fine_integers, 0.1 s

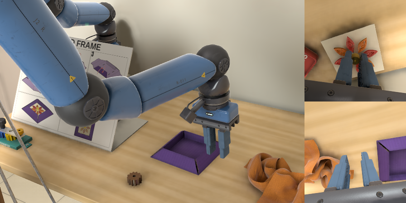R 526 -80 97, 4 -5 -100, -56 83 -6, 25. L 428 591 42, -1 0 -100, -18 98 1, 16. Base. Camera 131 -884 710, 25 84 -47, 94 -32 -7
52598,-8002,9683,-9185,29826,-876,2543,42785,59052,4214,2833,-31226,-81,1629,0,0,0

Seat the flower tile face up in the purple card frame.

52572,-8043,9707,-9184,29826,-874,2543,43389,57333,8275,2799,-30869,-157,1373,1,-8,1
